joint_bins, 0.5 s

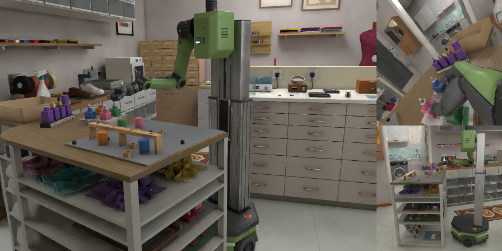R joints -12 24 111 -28 104, 532 -256 1006, 75 55 -36, 57 -82 -4, 27, tips 15 18 124, 15 76 126, 6 43 74, -10 40 66. Torso joints 825. Base. Camera 1381 1266 1260, -65 -72 -24, -74 67 -2

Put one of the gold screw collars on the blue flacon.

130 138 149 107 136 77 128 128 128 128 128 128 128 128 128 128 128 128 128 128 128 128
